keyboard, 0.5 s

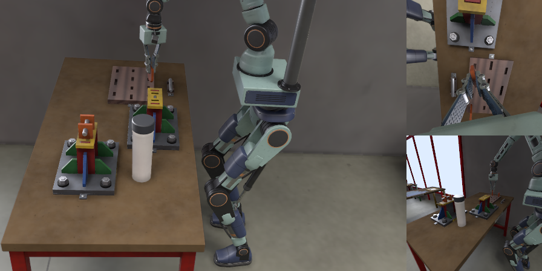R -128 926 1822, -2 100 1, -91 -1 -42, 9. Base. Camera 1839, 6 56 82, 99 -10 0

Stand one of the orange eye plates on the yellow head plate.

> d16 r58 s106 q35 x9
